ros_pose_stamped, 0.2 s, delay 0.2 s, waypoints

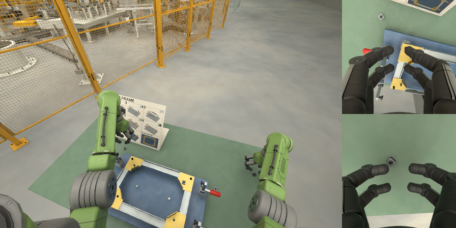R 483 -437 911, -1 1 -100, 31 95 1, 29, tips 18 -22 130, 18 23 130, -18 22 130, -18 -22 130. L 523 274 1076, -1 0 -100, -5 -100 0, 17, tips 18 17 146, 18 -17 146, -18 -16 146, -18 17 146. Base. Camera 116 4 1673, 71 5 -70, 6 -100 0
right_pose: {position: {x: 0.4832, y: -0.4369, z: 0.9110}, orientation: {x: -0.156, y: -0.988, z: -0.006, w: 0.004}}
right_gripper: {position: 0.0290}
right_thumb: {thumb_x: 0.0183, thumb_y: -0.0225, thumb_z: 0.1303}
right_index: {index_x: 0.0184, index_y: 0.0226, index_z: 0.1303}
right_middle: {middle_x: -0.0184, middle_y: 0.0218, middle_z: 0.1301}
right_ring: {ring_x: -0.0184, ring_y: -0.0222, ring_z: 0.1303}
left_pose: {position: {x: 0.5227, y: 0.2737, z: 1.0757}, orientation: {x: 1.000, y: -0.024, z: -0.003, w: 0.000}}
left_gripper: {position: 0.0173}
left_thumb: {thumb_x: 0.0184, thumb_y: 0.0165, thumb_z: 0.1463}
left_index: {index_x: 0.0184, index_y: -0.0167, index_z: 0.1464}
left_middle: {middle_x: -0.0184, middle_y: -0.0163, middle_z: 0.1462}
left_ring: {ring_x: -0.0184, ring_y: 0.0174, ring_z: 0.1460}
base: {forward: 0.0000, left: 0.0000, turn_left: 0.000}

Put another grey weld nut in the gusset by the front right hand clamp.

right_pose: {position: {x: 0.4860, y: -0.4583, z: 0.8804}, orientation: {x: -0.157, y: -0.988, z: 0.000, w: -0.001}}
right_gripper: {position: 0.0292}
right_thumb: {thumb_x: 0.0183, thumb_y: -0.0225, thumb_z: 0.1302}
right_index: {index_x: 0.0184, index_y: 0.0229, index_z: 0.1306}
right_middle: {middle_x: -0.0184, middle_y: 0.0220, middle_z: 0.1303}
right_ring: {ring_x: -0.0184, ring_y: -0.0212, ring_z: 0.1301}
left_pose: {position: {x: 0.5223, y: 0.2747, z: 1.0755}, orientation: {x: 1.000, y: -0.024, z: -0.003, w: 0.000}}
left_thumb: {thumb_x: 0.0184, thumb_y: 0.0170, thumb_z: 0.1466}
left_index: {index_x: 0.0184, index_y: -0.0175, index_z: 0.1466}
left_middle: {middle_x: -0.0184, middle_y: -0.0170, middle_z: 0.1459}
left_ring: {ring_x: -0.0184, ring_y: 0.0177, ring_z: 0.1463}
base: {forward: -0.0001, left: -0.0004, turn_left: 0.000}
